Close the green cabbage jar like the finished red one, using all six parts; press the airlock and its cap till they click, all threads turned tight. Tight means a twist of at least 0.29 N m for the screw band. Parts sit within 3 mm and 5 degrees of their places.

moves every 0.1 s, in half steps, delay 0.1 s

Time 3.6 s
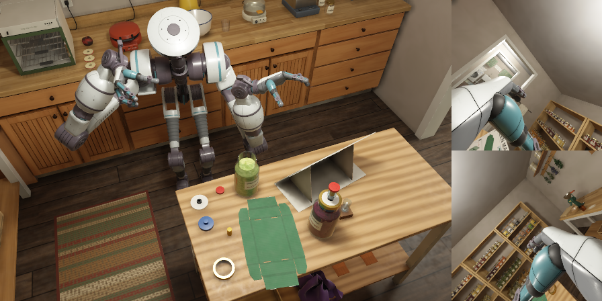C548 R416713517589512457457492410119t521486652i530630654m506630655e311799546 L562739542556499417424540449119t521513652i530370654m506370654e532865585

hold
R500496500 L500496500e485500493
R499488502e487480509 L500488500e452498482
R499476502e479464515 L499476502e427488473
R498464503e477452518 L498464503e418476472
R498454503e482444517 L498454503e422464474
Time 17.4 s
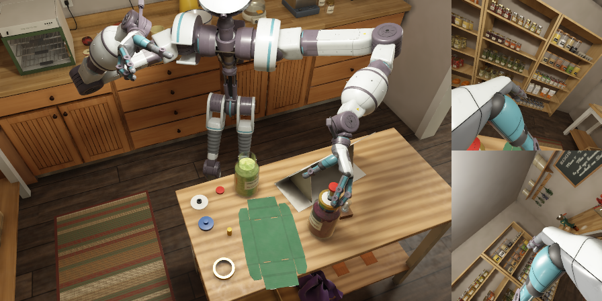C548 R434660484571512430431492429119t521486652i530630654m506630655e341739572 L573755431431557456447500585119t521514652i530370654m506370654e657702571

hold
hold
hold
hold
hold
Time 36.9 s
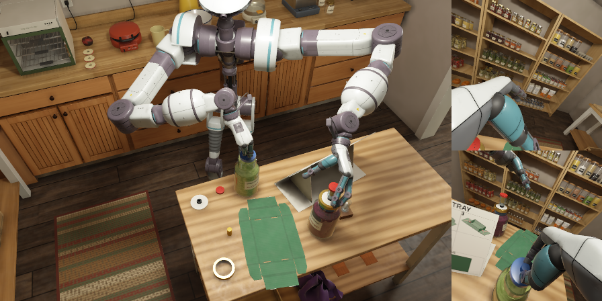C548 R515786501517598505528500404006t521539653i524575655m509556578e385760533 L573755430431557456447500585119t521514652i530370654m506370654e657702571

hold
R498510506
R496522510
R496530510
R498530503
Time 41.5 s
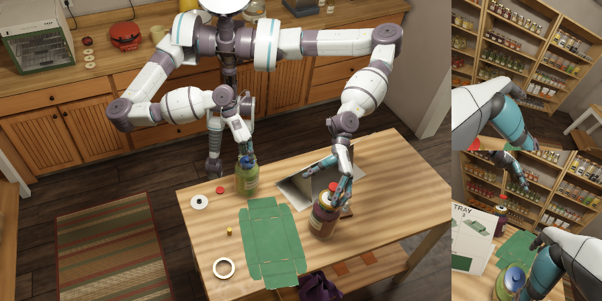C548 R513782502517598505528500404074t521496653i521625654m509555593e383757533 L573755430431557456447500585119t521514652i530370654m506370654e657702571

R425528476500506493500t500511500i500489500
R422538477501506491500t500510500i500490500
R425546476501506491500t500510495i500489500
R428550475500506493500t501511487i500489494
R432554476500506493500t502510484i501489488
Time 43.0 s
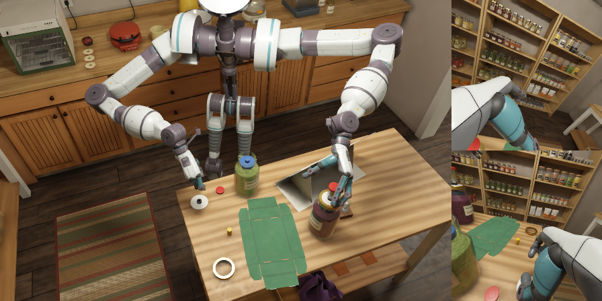C548 R464821486535594501514496401023t524528633i525589635m508555592e346773579 L573755430431557456447500585119t521514652i530370654m506370654e657702571

R466578490500506493500t500500499i500499500
R475570491t500501500i500499500
R484562495499502497500
R492550497
R496540500
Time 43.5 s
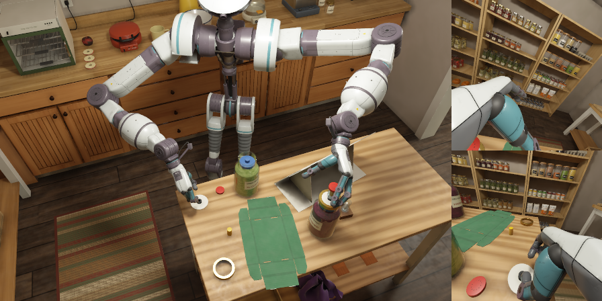C548 R456839484540591500510495401021t524530633i525586635m509555593e345779587 L573755431431557456447500585119t521514652i530370654m506370654e657702571

R498522499
hold
hold
hold
R507518500500502500500
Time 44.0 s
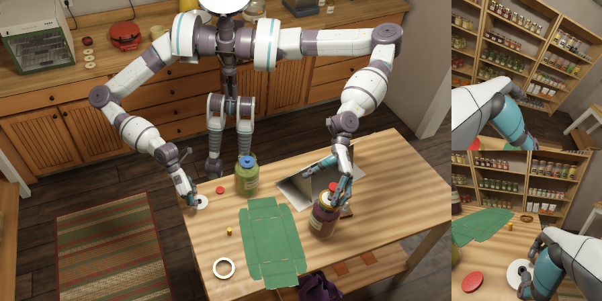C548 R455845483541591500510495401020t524530633i525586635m509555593e346781588 L573755430431557456447500585119t521514652i530370654m506370654e657702571

R514534500
R517542499
R515532498
R510520499
hold
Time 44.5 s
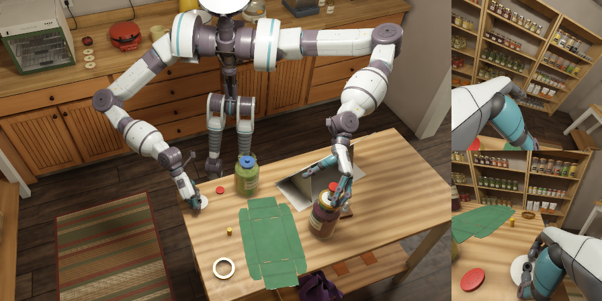C548 R459852483541591500509495401020t524530633i525586635m509555593e349786587 L573755430431557456447500585119t521514652i530370654m506370654e657702571

hold
Rt500501500i500498500
Rt500504500i501495500
Rt500504500
Rt500504500i501495500
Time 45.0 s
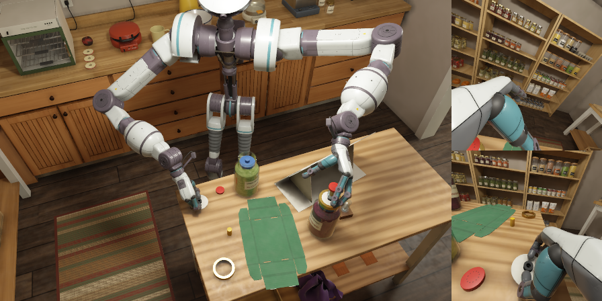C548 R459853483541591499509495401017t524532633i526583635m509555593e349787587 L573755430431557456447500585119t521514652i530370654m506370654e657702571

Ri500495500
Rt500502500i500495500
Rt500502500i501495500
Rt500503500i500498500
R500502500t500500499
Rt500503498i500497498m500500497
R500504500t500505497i501494497m500499496
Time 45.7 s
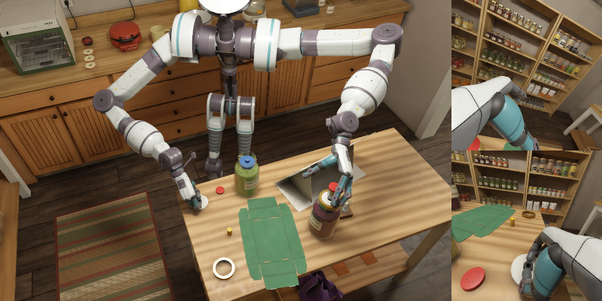C548 R459853483541591499509495401009t524536633i526577635m509555593e349787587 L573755430431557456447500585119t521514652i530370654m506370654e657702571

Rt500506498i501494497
Rt500507498i501493497m500500496
Ri501493498m500500496
R500504500m500500496
Rm500500496
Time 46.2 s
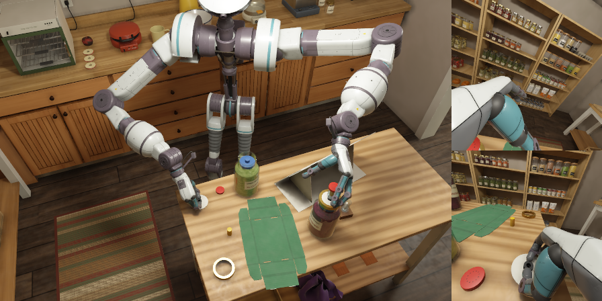C548 R459853483541591499509495401008t524537632i527576635m509554587e349787587 L573755431431557456447500585119t521514652i530370654m506370654e657702571

Rm500500496
R500504500
Rm500500497
hold
Ri501493497m500501498
R500500500
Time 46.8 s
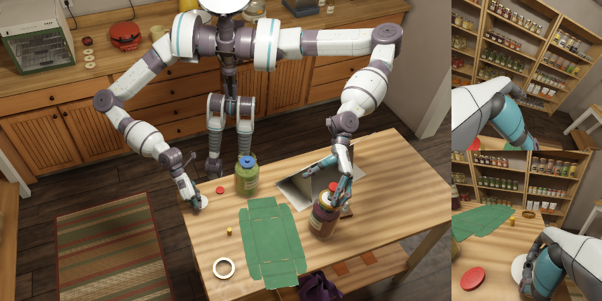C548 R459853483541591499509495401008t524537633i527576635m509554580e349787587 L573755431431557456447500585119t521514652i530370654m506370654e657702571

R500484500
R500460500
R502430501498496499500
R505410503500492500500
R510398504500488500500
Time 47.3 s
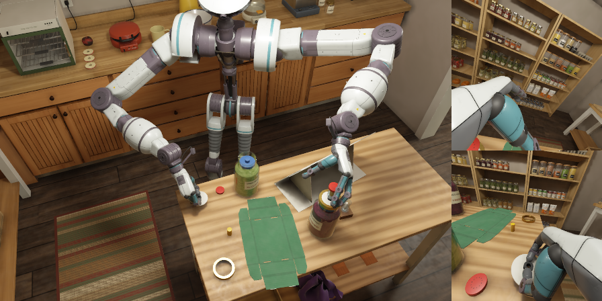C548 R459843483541591499511494401008t524537633i527575635m509555579e348784586 L573755430431557456447500585119t521514652i530370654m506370654e657702571

R518392505500484500500
R523394508500484500500
R530394509502484501500
R539398513503484499500
R547400516501484498500e506454457
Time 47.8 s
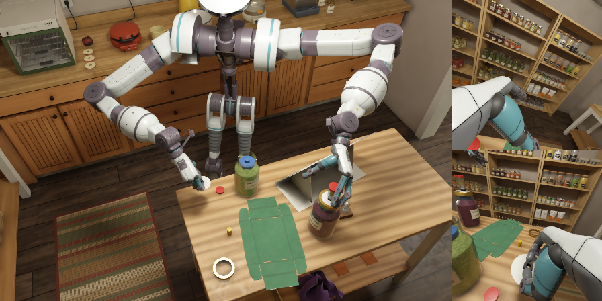C548 R466814486540591505524494403008t524537633i527575635m509555579e345769579 L573755430431557456447500585119t521514652i530370654m506370654e657702571

R556406519501484498500
R564412522500484500500
R577424525502484501500
R583434527502484501500
R589444531500484500500
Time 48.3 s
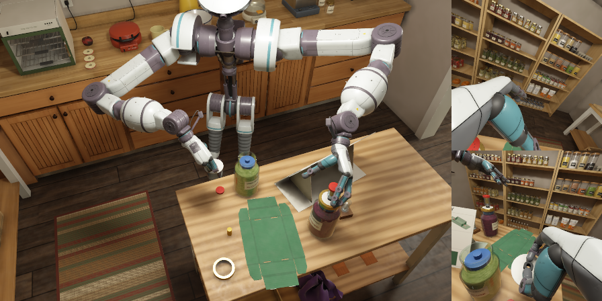C548 R481794491540591510536495407008t524537633i527575635m509555579e349763568 L573755431431557456447500585119t521514652i530370654m506370654e657702571

R594456531500484500500
R599474535501484498500
R601490536501486498500t502507498m500501499
R593510533501488498500
R578524526500492500500
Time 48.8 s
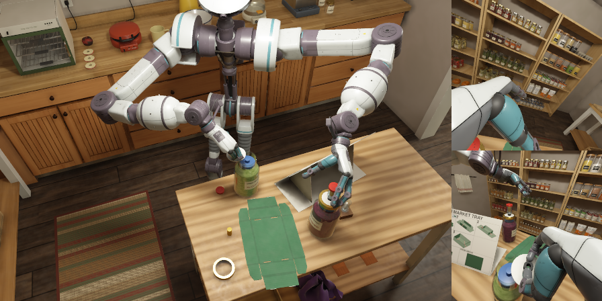C548 R506787499538591516548495412009t524537633i527575635m509556579e362763551 L573755430431557456447500585119t521514652i530370654m506370654e657702571

R550534518500496500500
R529536511
R511524505
hold
hold
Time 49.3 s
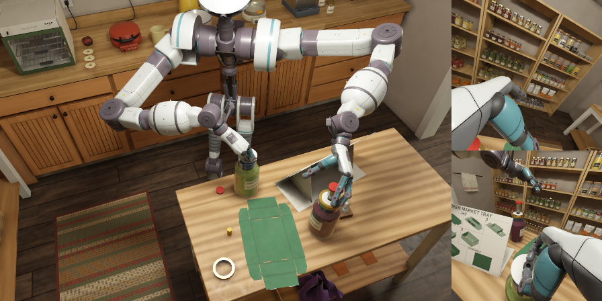C548 R516794503537591517550495414009t525537633i527575635m509556578e371769545 L573755430431557456447500585119t521514652i530370654m506370654e657702571

hold
R500508500499500502500
R498512499498500506500
R498514499
R501512498
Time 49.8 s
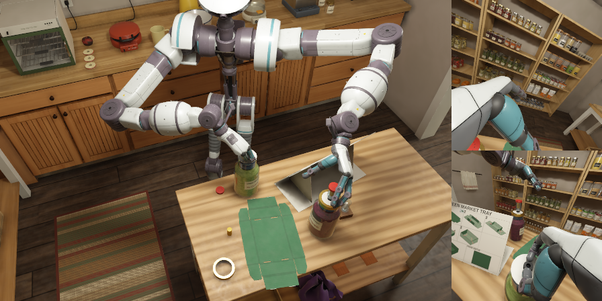C548 R515795502535592516551496414009t525537633i527575635m509556578e372769545 L573755430431557456447500585119t521514652i530370654m506370654e657702571

R500512500
R500508500
hold
R500502500
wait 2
R500502500t501503499i501496499
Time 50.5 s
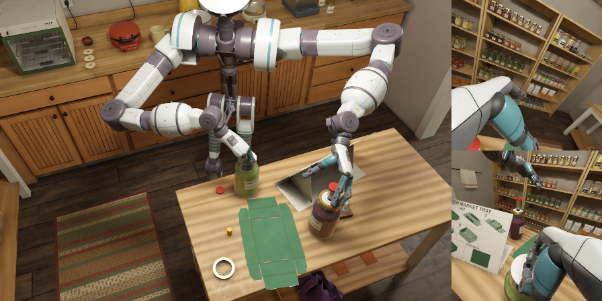C548 R515798502535592516550496414009t525537633i527576635m509556578e372770546 L573755430431557456447500585119t521514652i530370654m506370654e657702571

R500504500t499500500i500499500
Rt500499500i500501500
Rt500499500
Rt500499500i500501500
Rt500498500i500501500
Rt500494500i499506500m500500501
R500500500t500497501i499505500m500499504
R500486500t500494501i499506500m500499506
R500470500t499493501i499505500m500500507
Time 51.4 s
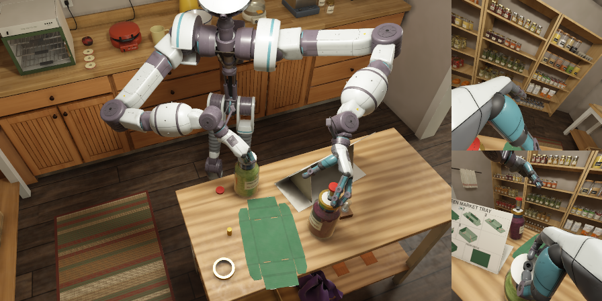C548 R515797502535592516550496414017t525531633i526583635m509555582e372770545 L573755430431557456447500585119t521514652i530370654m506370654e657702571

R500456500t499496500m500500507
R500454500t499500500m499500507
R502460501t500503500i500501500m499499506
R500470500
R500484500
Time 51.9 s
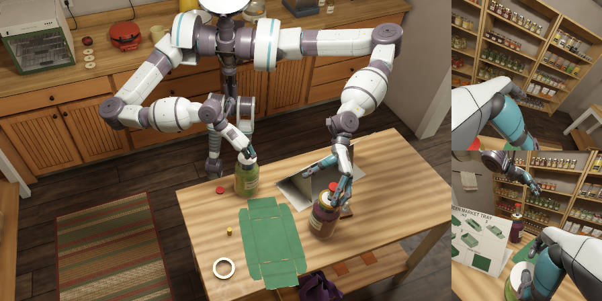C548 R515788502535592516550496414021t524529633i525586635m508554591e372765543 L573755431431557456447500585119t521514652i530370654m506370654e657702571

hold
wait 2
Rt500499501i500501502m500500501
Rt501493510i500510512m500501515
Rt501478519i501526519m499512539
Rt499466518i505536515m499547556
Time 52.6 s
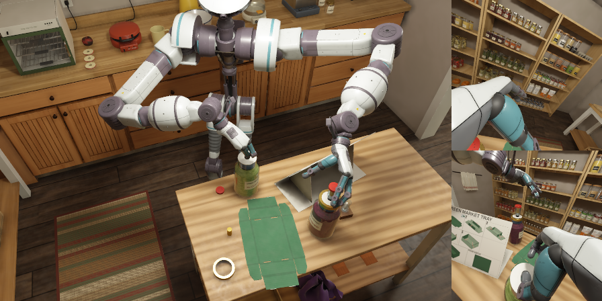C548 R515786502535592516550496414024t524528636i525590640m508554596e372764543 L573755430431557456447500585119t521514652i530370654m506370654e657702571

Rt500466509i508530506m501572545
Rt497478500i507515500m502563522
Rt497489498i504506499m502531503
Rm501511500
Rm500504500
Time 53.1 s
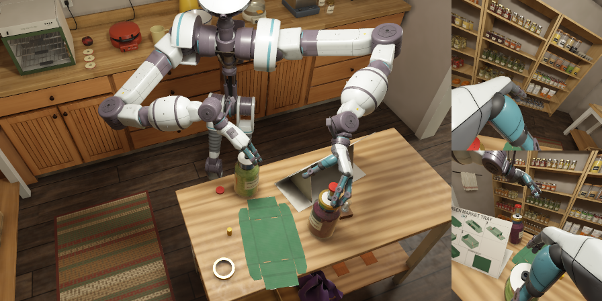C548 R515786502535592516551496414119t523488652i533629654m509626655e372764543 L573755430431557456447500585119t521514652i530370654m506370654e657702571

hold
Re495480497
Re488454492
Re485434490
Re487430491
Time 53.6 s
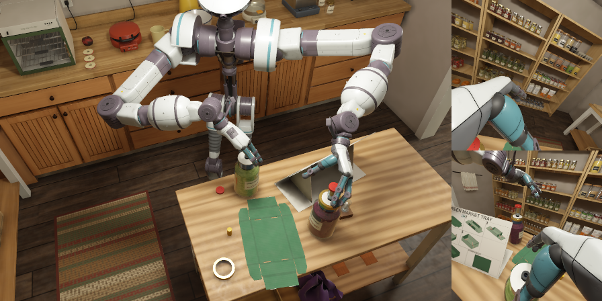C548 R515786502535592516551496414119t521486652i533630654m509630655e371756541 L573755430431557456447500585119t521514652i530370654m506370654e657702571

R500500500e488430492
Re491428492
Re494428491
Re497428493
Re499430494
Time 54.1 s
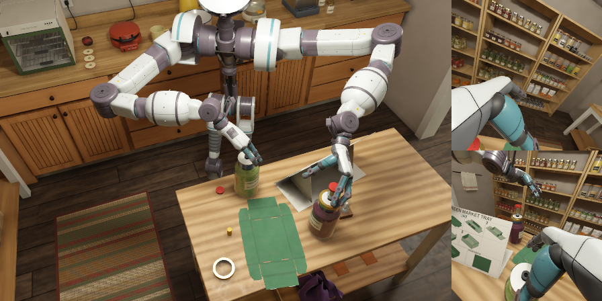C548 R515786502535592516551496414119t521486652i533630654m509630655e369742540 L573755430431557456447500585119t521514652i530370654m506370654e657702571

R498500499e500428496
Re503430495
Re507428497
R500498500e509428496
Re513430499
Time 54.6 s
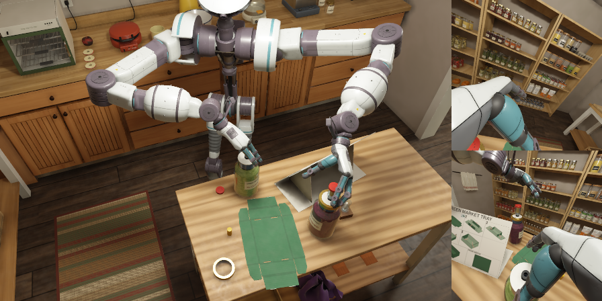C548 R515787502535592516551495414119t521486652i533630654m509630655e369724538 L573755430431557456447500585119t521514652i530370654m506370654e657702571

Re510450499
hold
hold
hold
hold
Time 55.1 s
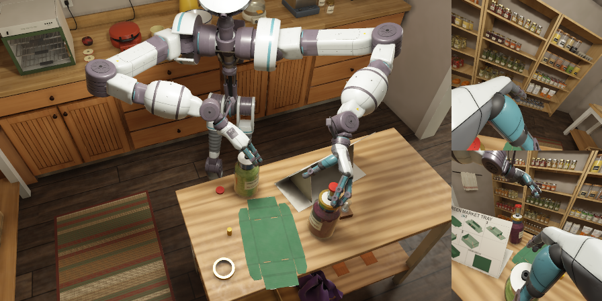C548 R515787502535592516551496414119t521486652i533630654m509630655e371714538 L573755431431557456447500585119t521514652i530370654m506370654e657701571

hold
R495488482t500507502i500497501m500497500 L509482508500502500500
R489478462t500509501i500494501m500494500 L520466517500504500500
R486480448501504503500i500491501m500491500 L528464527500508500500
R487496446500506504500t500505500i501495500m500495500e510482495 L533480533500512500500e493432541
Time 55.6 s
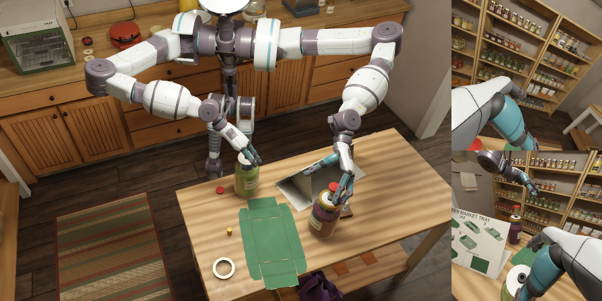C548 R514784499535592516551495414115t521492653i533627655m509627655e371712539 L575752432430557457448500585119t521514652i530370654m506370654e658700574

R486506444498508506500i501496500m500495500e513488491 L538488534500514500500e476396537
R483510437498510506500t500504501i501500500m500499500e514490490 L546490536501514498500
R478516422499512509500t500501500 L555498547503518499500
R475522408498514511500t500501500m500499500 L567502559502520501500
R474528400497516512500t500505500i499497500m500497500 L575508564500524500500e431380511
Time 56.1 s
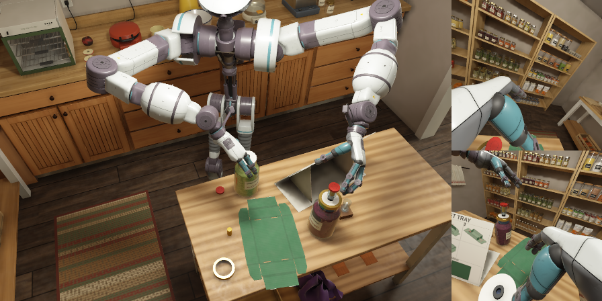C548 R510786483531594513544498410103t522498654i534621655m509621655e374709537 L585749442425557466458500591119t521514652i530370654m506370654e652676583

R473536397497516512500t500510501i499495501m500495500 L577518568501526498500
R475542394496516514500t500498500i500499500m500499500 L577530568503526499500
R477544395496516514500m500501500e542512475 L574536566502526501500
R476548397494516513500e546514472 L569548563502528501500
R476546397495516511500e546518472 L567554559503528499500
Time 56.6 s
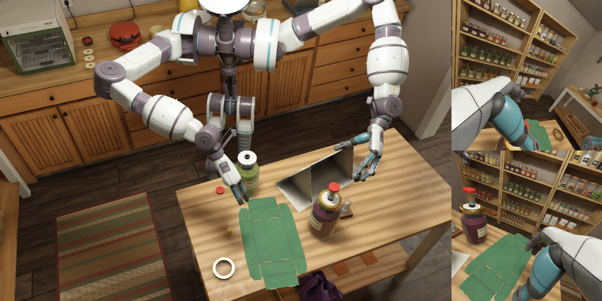C548 R502795457523597509532501405099t521500654i534619655m509618655e383711530 L604753459420557481478501598119t521514652i530370654m506370654e642659586

R474556400497516512500e550528470 L554564549504524500500
R474556400496518514500e553530470 L540562537502518501500
R475558401494518513500e557532470 L524558522502512501500
R478566405494516513500e562540470 L513550513
R476566407494516513500e565542473 L504528505
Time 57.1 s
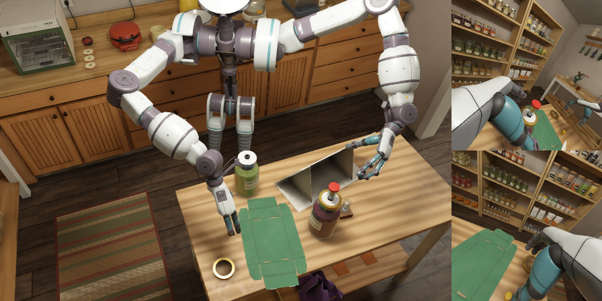C548 R495808431514599505518502402102t521497654i534619655m509619655e396717523 L616768471418557496495500600119t521514652i530370654m506370654e646666583

R477566409494516513500
R477580417497516512500
R481584422497516512500
R484584435495512511500
R491582451495508508500
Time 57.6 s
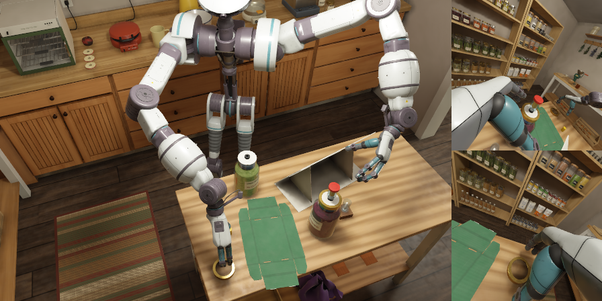C548 R488826409504600502504502400102t521497654i534619655m509619655e414731516 L617771472418557497496500600119t521514652i530370654m506370654e647668582

R493572470495504504500
R497556486
R496532495
hold
hold
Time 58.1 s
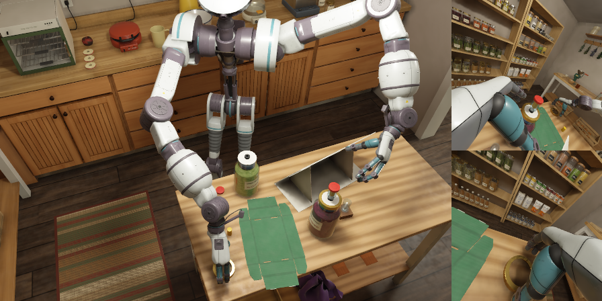C548 R486842402500600501501501400102t521497654i534619655m509619655e423743515 L617771472418557497496500600119t521514652i530370654m506370654e647668582

R502502501
hold
hold
R503516499t500502500i500498500m500498500
R504532498t500503500i500499500
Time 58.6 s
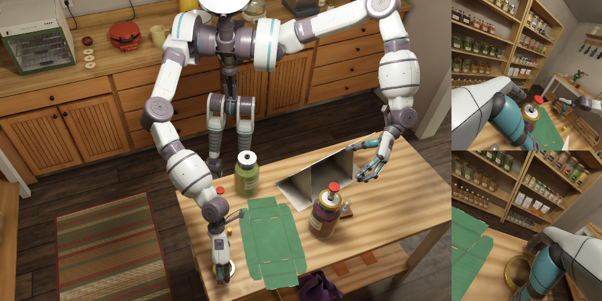C548 R486842402500600500501500400102t521497654i534619655m509619655e423743515 L617771472418557497496500600119t521514652i530370654m506370654e647668582

R504540500t500512501i499495501m500494500
R501530498t500501500i500499500m500499500
R501516498t500505500i500497500m500496500
Rt500495499i500501499m500502500
hold
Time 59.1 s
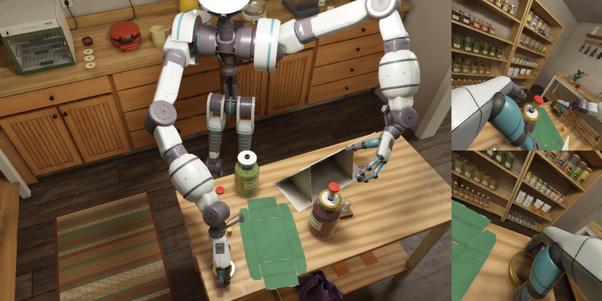C548 R487849401500600500501500400092t521503654i534616655m509615654e426748515 L617771472418557497496500600119t521514652i530370654m506370654e647668582

Rt500499500i500501500m501498500
Rt500504500i500496500m500495500
R500500500i500495500m500495500
Rm500495500
Rt500504500i500496500m500495500
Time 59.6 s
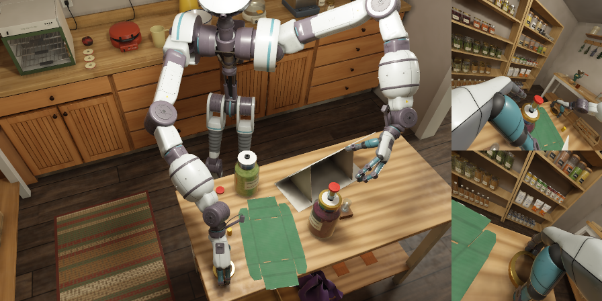C548 R487849401500600500501500400087t522505653i534612655m509611655e426748515 L617771472418557497496500600119t521514652i530370654m506370654e647668582

Rt499500500i500495500m500499500
Rt500499500i500495500m500501500
Rt499500500i500501500m500499500
Rt501513500i500496500m500494499
Rt501525499i499491500m500488498
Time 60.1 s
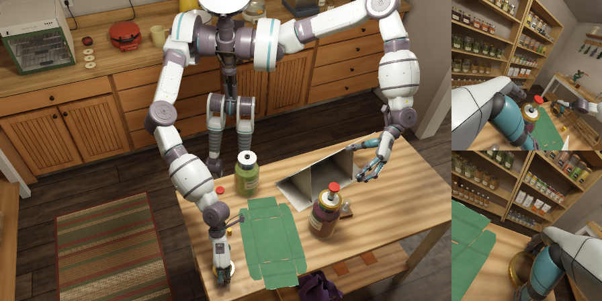C548 R487849401500600500501500400086t521504653i534609655m509610655e426748515 L617771472418557497496500600119t521514652i530370654m506370654e647668582

Rt502532498i499485500m500485498
hold
Rt502531497i499484499m500483498
hold
hold
R500480500
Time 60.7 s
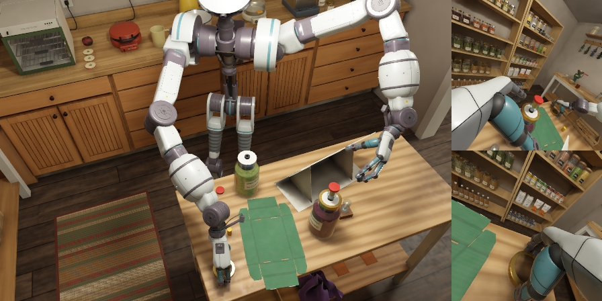C548 R487849401500600500501500400081t522507653i534608654m509608654e426748515 L617771472418557497496500600119t521514652i530370654m506370654e647668582

R501456506500502500500
R505426515
R508416531500502500500
R510408547500504500500
R515408559
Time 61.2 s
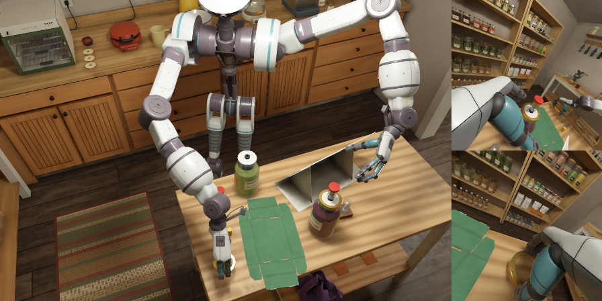C548 R488837404500600499499499400081t522507653i534608654m509608654e421738515 L617771472418557497496500600119t521514652i530370654m506370654e647668582

R518410568502504501500e460418507
R519416574503506499500e465420511
R522420578503506499500
R522422581504506500500
R524426584503504502500 L500500500
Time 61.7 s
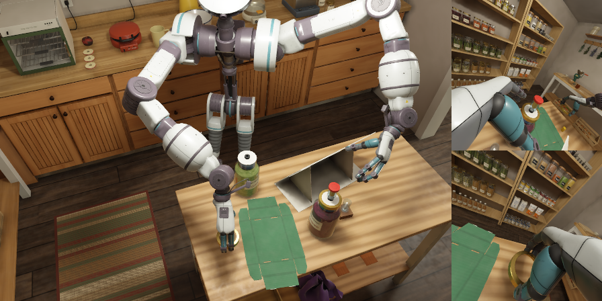C548 R493815421501600498495498400081t522507653i534608654m509608654e410718518 L617771472418557497496500600119t521514652i530370654m506370654e647668582

R523430586502504501500
R524434589503506499500
R523436591504506500500
R525438592504504500500
R525440594503504502500
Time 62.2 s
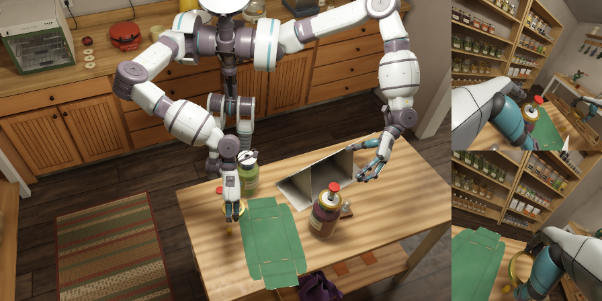C548 R499797443501600499490499400081t522507653i534608654m509608654e404704522 L617771472418557497496500600119t521514652i530370654m506370654e647668582

R527444595502506501500e502446515
R528448598502506501500e506448513
R528452598e509452513
R528460601504504500500
R530462602502506501500
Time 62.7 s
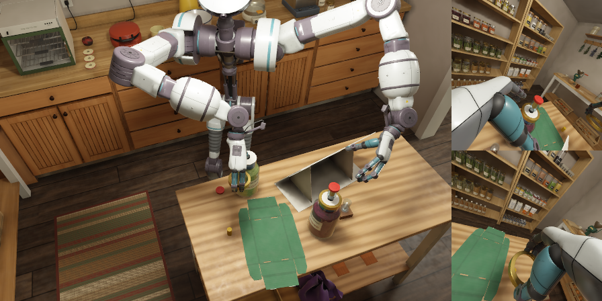C548 R506783467501600499486499401081t522507653i534608654m509608654e403691526 L617771472418557497496500600119t521514652i530370654m506370654e647668582

R529472606503506502500
R529486606502506501500
R529504604e538482496
R524530589502504501500e541498488
R517550566e540516483
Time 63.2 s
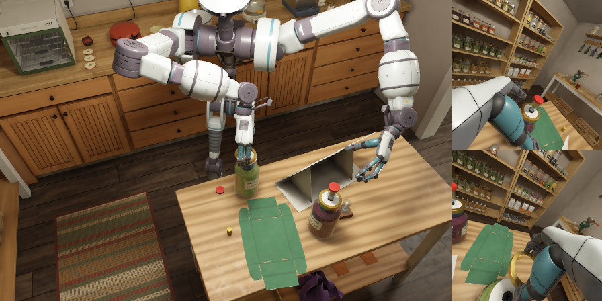C548 R514777493501600499481499402081t522507653i534608654m509608654e409684527 L617771472418557497496500600119t521514652i530370654m506370654e647668582

R511558538e529528481
R506550516
R501530503
R499512502
hold
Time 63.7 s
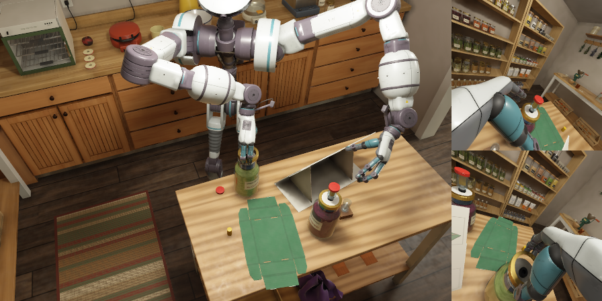C548 R517789503501600499480500402081t522507653i534608654m509608654e416689523 L617771472418557497496500600119t521514652i530370654m506370654e647668582

hold
hold
hold
R494504501501500491500
R487506501499500483500
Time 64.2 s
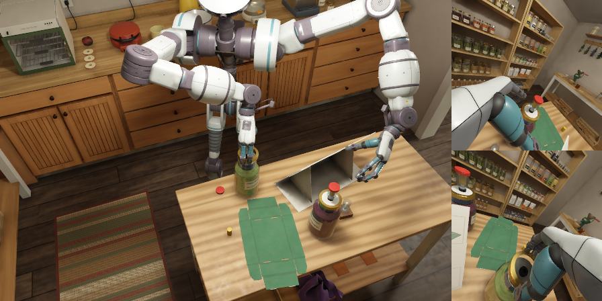C548 R517789503501600500480500402081t522507653i534608654m509608654e414689523 L617771472418557497496500600119t521514652i530370654m506370654e647668582

R481508504498500477500
R482510505497500479500
R491514504499500487500
R499516502
R506514499
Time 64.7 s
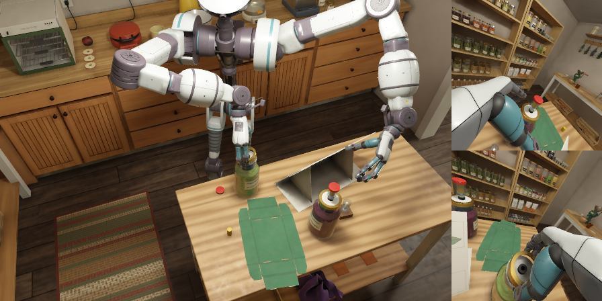C548 R514791504515599498481501402081t522507653i534608654m509608654e404695524 L616771472418557497496500600119t521514652i530370654m506370654e647668582

R507508497
R508504498
R507502500501500503500
R508504498502500511500
R510504499504500517500
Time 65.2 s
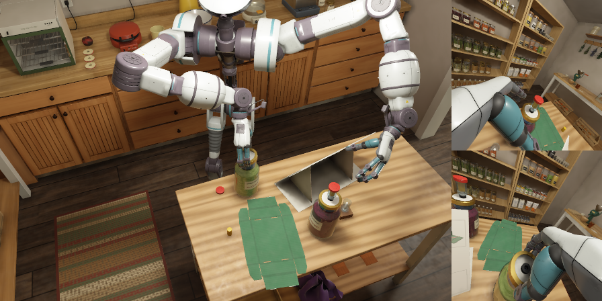C548 R515793503515599498480501402081t522507653i534608654m509608654e406696523 L617771472418557497496500600119t521514652i530370654m506370654e647668582

R510506499504500519500
R508506498503500518500
R503508499501500513500
R499506502
hold
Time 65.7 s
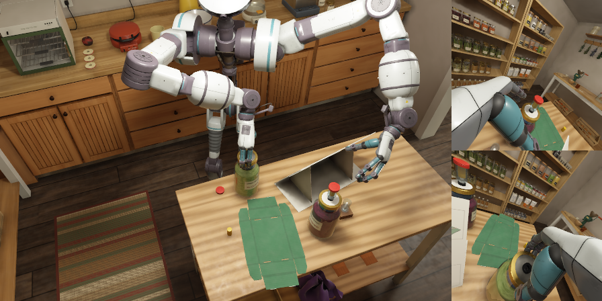C548 R516795503501600501480501402081t521507653i534608654m509608654e416693521 L617771472418557497496500600119t521514652i530370654m506370654e647668582

R499502502
hold
R499502502
hold
hold
R499504502500542500500e540504490
